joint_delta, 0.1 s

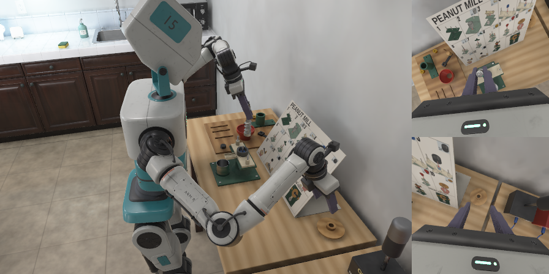R joints 62 51 -33 93 -112 99 6, 573 -334 181, 39 15 -91, 36 -93 0, 60. L joints 115 32 -80 119 -82 96 80, 401 80 273, 37 -5 -93, -14 -99 -1, 16. Torso joints 392. Base. Camera 171 -1033 924, 4 83 -56, 100 -7 -3

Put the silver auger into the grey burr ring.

R500500500501500500501500 L489469491534489484562484
